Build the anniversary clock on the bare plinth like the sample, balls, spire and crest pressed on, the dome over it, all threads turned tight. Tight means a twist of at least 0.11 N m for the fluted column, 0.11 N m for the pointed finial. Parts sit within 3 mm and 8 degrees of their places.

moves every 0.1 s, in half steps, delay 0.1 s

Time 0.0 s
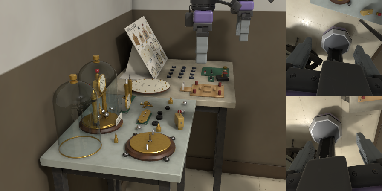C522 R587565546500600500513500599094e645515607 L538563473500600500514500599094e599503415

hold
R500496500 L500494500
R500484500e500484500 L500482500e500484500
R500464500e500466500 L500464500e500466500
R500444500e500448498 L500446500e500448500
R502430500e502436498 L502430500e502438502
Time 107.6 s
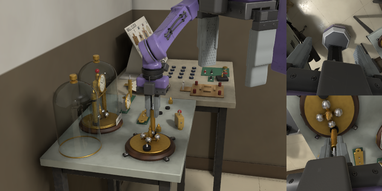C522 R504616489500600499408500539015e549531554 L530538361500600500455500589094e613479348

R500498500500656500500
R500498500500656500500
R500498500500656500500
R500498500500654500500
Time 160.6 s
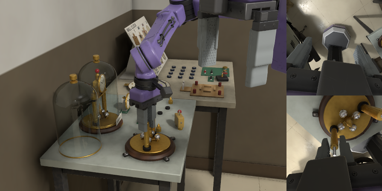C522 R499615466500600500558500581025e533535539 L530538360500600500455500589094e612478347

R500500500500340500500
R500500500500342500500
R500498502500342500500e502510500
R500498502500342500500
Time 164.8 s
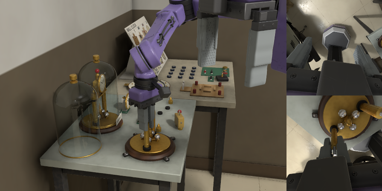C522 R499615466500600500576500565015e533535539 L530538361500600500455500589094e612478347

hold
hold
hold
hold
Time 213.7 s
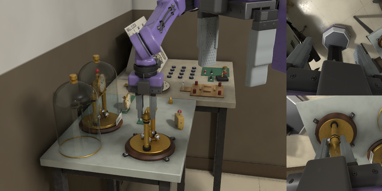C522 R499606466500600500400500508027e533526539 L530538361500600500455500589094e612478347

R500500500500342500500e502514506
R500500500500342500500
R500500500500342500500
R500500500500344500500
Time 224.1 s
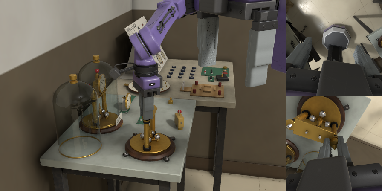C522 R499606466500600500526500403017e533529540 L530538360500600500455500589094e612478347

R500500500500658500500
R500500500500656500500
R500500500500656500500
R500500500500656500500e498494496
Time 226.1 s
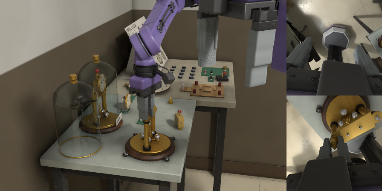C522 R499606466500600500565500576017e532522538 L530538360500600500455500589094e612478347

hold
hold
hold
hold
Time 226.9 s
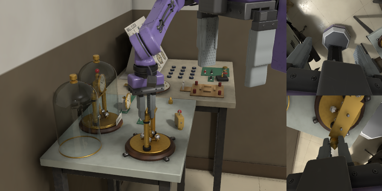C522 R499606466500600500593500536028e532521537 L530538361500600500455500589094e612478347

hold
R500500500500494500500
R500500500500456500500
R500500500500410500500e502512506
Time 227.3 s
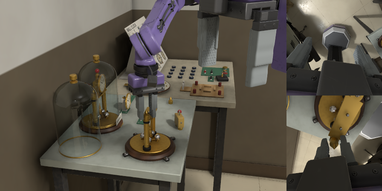C522 R499606466500600500593500536027e532521537 L530538360500600500455500589094e612478347

R500500500500372500500
R500500500500354500500
R500500500500348500500
R500500500500346500500e502514506
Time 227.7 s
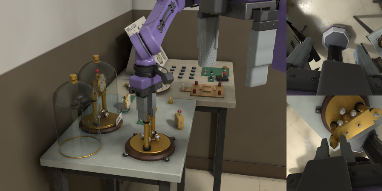C522 R499606466500600500554500584027e532522538 L530538360500600500455500589094e612478347

R502500500500344500500
R502500500500344500500
R500500500500344500500
R500500500500344500500e500510500
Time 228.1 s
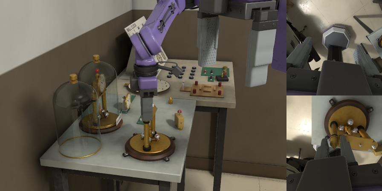C522 R499606466500600500476500597027e533524539 L530538361500600500455500589094e612478347

R500500500500344500500
R500500500500344500500
R500498500500344500500e502514506
R500500500500344500500
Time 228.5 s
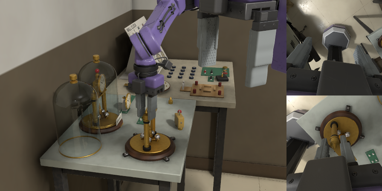C522 R499606466500600499413500549027e533525539 L530538360500600500455500589094e612478347

R500500500500344500500
R500500500500344502500
R500500500500344502500
R500500500500352502500e502508504
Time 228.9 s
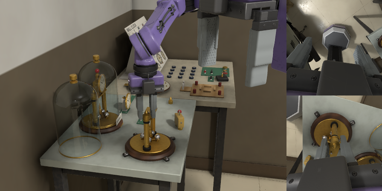C522 R499606466500600500405500470027e533527539 L530538361500600500455500589094e612478347

R500500500500390500500
R500500500500434500500
hold
R500500500500492500473
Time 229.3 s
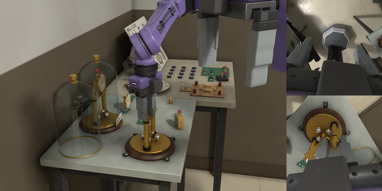C522 R499606466500600500436500423027e533528540 L530538360500600500455500589094e612478347

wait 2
R502500500500500500500
hold
R502498500
R502496500500508500500
R502494500500546500500
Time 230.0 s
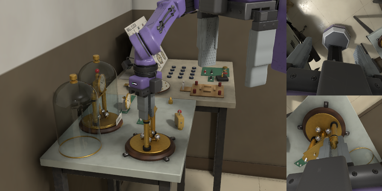C522 R499606466500600500437500422018e533528540 L530538360500600500455500589094e612478347

R502494500500590500500
R502494500500626500500e500494500
R502494500500644500500
R502494500500652500500
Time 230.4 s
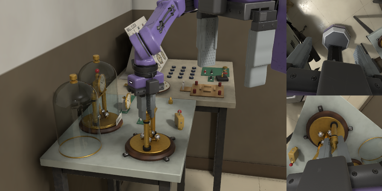C522 R499606466500600500410500456018e533527539 L529538360500600500455500589094e612478347

R502494500500656500500
R502494500500656500500e500492500
R502494500500656500500
R502494500500656500500
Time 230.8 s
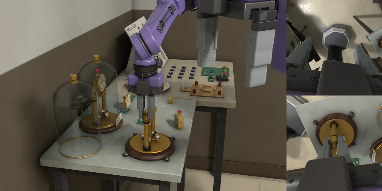C522 R499606466500600500406500534018e533526539 L529538360500600500455500589094e612478347

R502494500500656500500
R502494500500656500500e500494500
R502494500500656500500
R502494500500656500500
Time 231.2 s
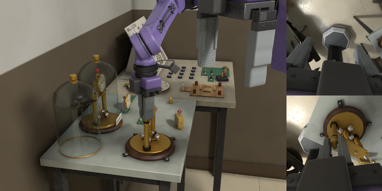C522 R499606466500600500460500592018e533524539 L529538360500600500455500589094e612478347

R502494500500656500500
R502494500500658500500
R502494500500658500500e500488498
R502496500500658500500
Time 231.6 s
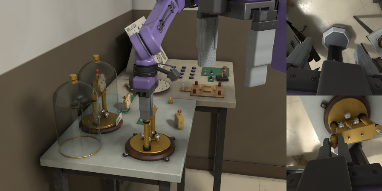C522 R499606466500600500539500592018e532523538 L530538361500600500455500589094e612478347

R500496500500650500500
R500496502500612500500
R500496502500568500500
hold
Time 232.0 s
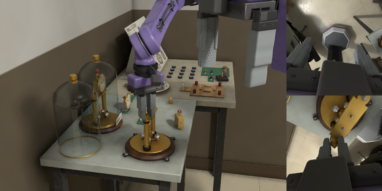C522 R499606466500600500590500544018e532521537 L530538360500600500455500589094e612478347

R502498500500512500500
hold
hold
hold
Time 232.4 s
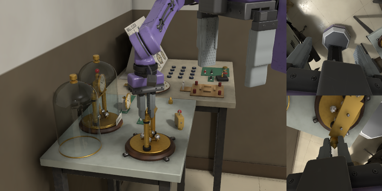C522 R499606466500600500593500536018e532520537 L530538361500600500455500589094e612478347

R502498500500500500510
hold
hold
hold
hold
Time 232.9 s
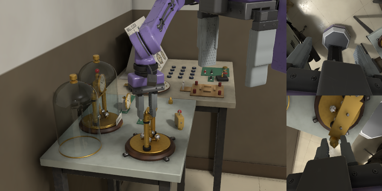C522 R499605466500600500593500536028e532520537 L530538360500600500455500589094e612478347

hold
R500476500
R500452502e511494513
R502424506e519490525
R505412518500502500500e526492531
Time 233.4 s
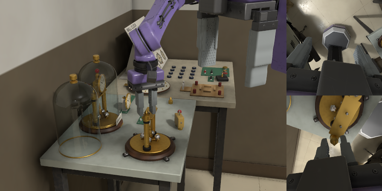C522 R499603466500600500593500536028e533520538 L530538360500600500455500589094e612478347

R510426541e539506548
R518454569500502500504
R526488599
R531512622
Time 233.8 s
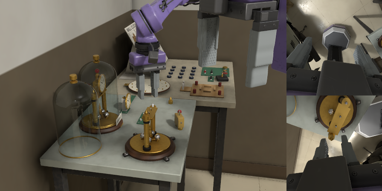C522 R501591473500600500594500535032e538520544 L530538360500600500455500589094e612478347

R534526636502502500500
R536532644
R539536646
R539536646502502498500
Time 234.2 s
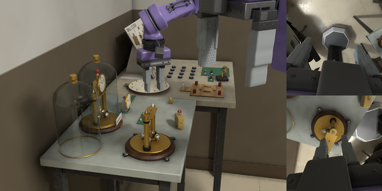C522 R505594493500600500594501534032e554533558 L530538361500600500455500589094e612478347

R539536646
R537536648502504498500
R539536648
R537536650e626560497
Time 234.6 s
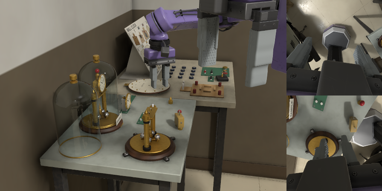C522 R511599514500600499594500534032e576547564 L530538361500600500455500589094e612478347

R539536650502502500500e617554487
R539536650e605548482
R539536648502502500500e591538479
R539538648e577512487
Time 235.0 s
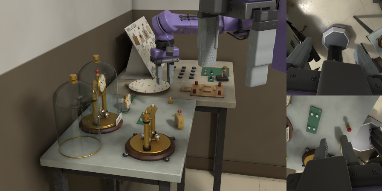C522 R516605536500600499595500532032e594556563 L530538361500600500455500589094e612478347

R539544646e562484496
R536554640502502500500e548462505
R529572619502504500500e529448512
R523590591e509446516
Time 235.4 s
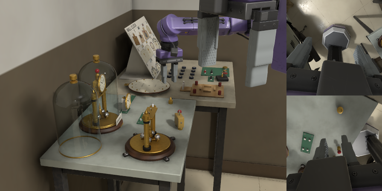C522 R522612558500600499595500532032e605556562 L530538361500600500455500589094e612478347

R513592559
R508582532
R503556514
hold
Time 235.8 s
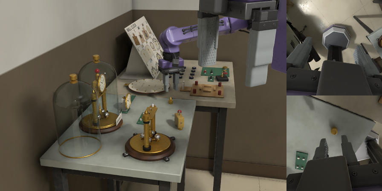C522 R524625567501600500595500530032e606550564 L530538361500600500455500589094e612478347

hold
hold
hold
hold
R500514500
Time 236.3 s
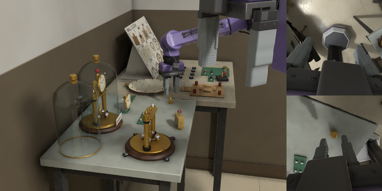C522 R524627568500600500595500530032e605550564 L530538360500600500455500589094e612478347

R500528500e490498503
R500544500e482494505
R498552500e480494505
R500550500
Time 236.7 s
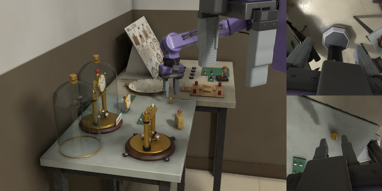C522 R524630568500600500595500530032e604550564 L530538361500600500455500589094e612478347

R500540500
R500526500
hold
hold
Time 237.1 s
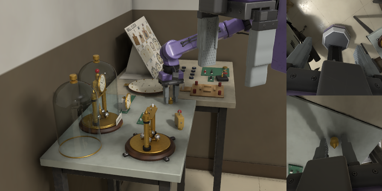C522 R524637568500600500595500530032e602550564 L530538361500600500455500589094e612478347

R500500500500500500468
hold
hold
hold
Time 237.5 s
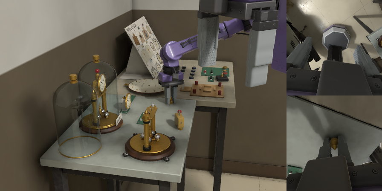C522 R524638568500600500595500530018e602550564 L530538361500600500455500589094e612478347

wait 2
R500478500500480500500
R500454498500456500500e514488501
R497432490500418500500e520486501
R497422482500388500500e518486501
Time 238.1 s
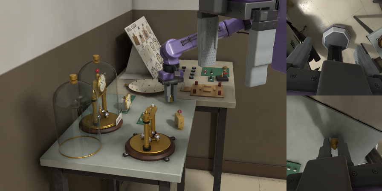C522 R524634568500600500591500541018e602550564 L530538361500600500455500589094e612478347

R494422470500366500500e512488501
R492428458500356500500e506490502
R487438445500352500500e498494502
R482446433500350500500e488496503
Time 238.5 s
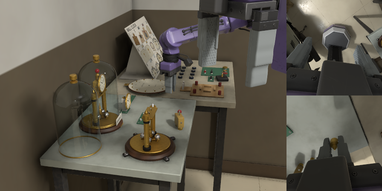C522 R523623563500600500545500589018e605548565 L530538361500600500455500589094e612478347

R479454423502350500500e480500503
R477460413500350500500e472502504
R477462409500350500500e466504504
R476464405500350500500e460502504
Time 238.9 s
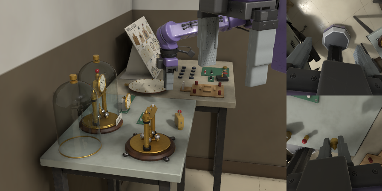C522 R520616552499600500469500595018e603547565 L530538361500600500455500589094e612478347

R476464405500350500500e454500505
R476466405500350500500e448502503
R477466407500350500500e442502501
R476466405500350500500e440500502
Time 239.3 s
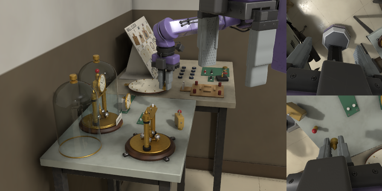C522 R516610537500600500410500545018e596548566 L530538361500600500455500589094e612478347

R477464407500350500500e436498500
R476464405500350500500e430494498
R476464405500350500500e426490496
R476464405500350500500
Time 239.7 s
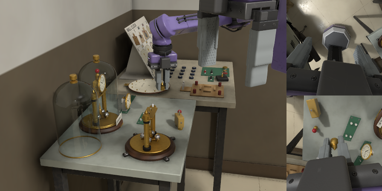C522 R513605523500600500405500468018e587547566 L530538361500600500455500589094e612478347

R477466407500350500500
R479466407498350500500
R478466405498350500500
R477464407498350500500
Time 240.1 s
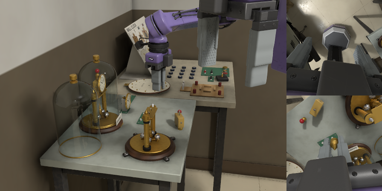C522 R509600509500600500456500410018e574544565 L530538361500600500455500589094e612478347

R479470409498350500500
R479476415500350500500
R482496429498350500500
R487516445500354500500
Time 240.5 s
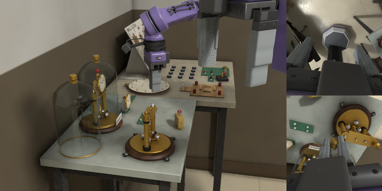C522 R506596495500600500533500406018e560537561 L530538360500600500455500589094e612478347

R492538462498372500500
R495550480498398500500
R497542490498434500500
hold
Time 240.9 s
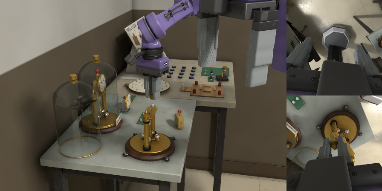C522 R504601489501600500584499445018e552532557 L530538360500600500455500589094e612478347

hold
hold
hold
hold
R500506502500500502500
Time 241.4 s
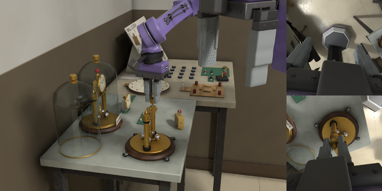C522 R504603489501600500589499454018e551531556 L530538360500600500455500589094e612478347

R500510502
R502516502
R502516500
R502514500
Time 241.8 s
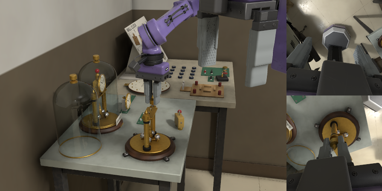C522 R504605489500600500589500454018e552531556 L530538361500600500455500589094e612478347

hold
hold
hold
hold
R502504500500546500500
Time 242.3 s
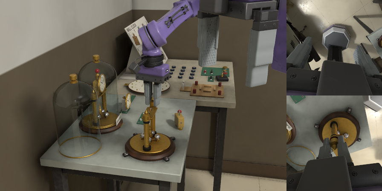C522 R504606489500600500589500454018e551531556 L530538360500600500455500589094e612478347

R502504500500590500500
R502504500500630500500
R500504500500646500500
R500504500500650500500
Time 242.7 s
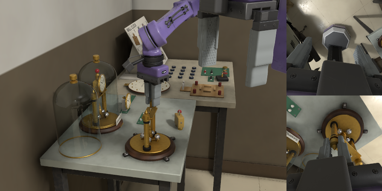C522 R504606489500600500562500422018e551531556 L530538360500600500455500589094e612478347

R500504500500652500500
R500504500500654498500
R500504500500654498500
R500504502500654498500
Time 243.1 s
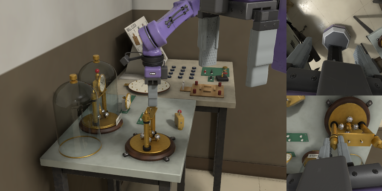C522 R504606489500600500488500401018e551531556 L530538360500600500455500589094e612478347

R502502502500654500500
R502502502500654500500
R502502502500654500500
R502502502500654498500
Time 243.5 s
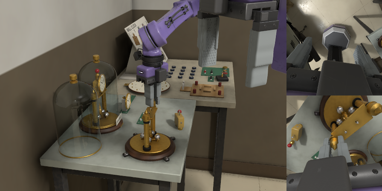C522 R504606489500600500421500439018e551531556 L530538360500600500455500589094e612478347

R502502502500654498500
R502502502500654500500
R502502502500654500500
R502502502500654500500
